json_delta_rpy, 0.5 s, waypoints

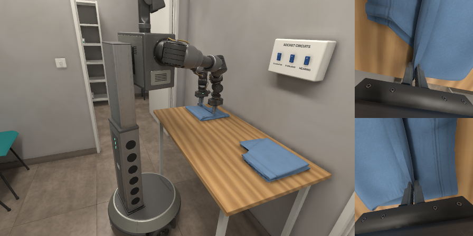R 600 -60 830, 0 0 -100, 98 -22 0, 5. L 643 149 830, 0 0 -100, -97 23 0, 8. Base. Camera -432 -1001 1397, 53 74 -41, 82 -57 3

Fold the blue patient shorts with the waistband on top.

{"right": {"position": {"x": 2.1, "y": -1.7, "z": 2.1}, "rotation": {"roll": -0.2, "pitch": -0.8, "yaw": 0.0}, "grip": 0.41}, "left": {"position": {"x": 2.1, "y": -0.5, "z": 2.9}, "rotation": {"roll": -0.2, "pitch": -0.8, "yaw": 0.5}, "grip": 0.41}}
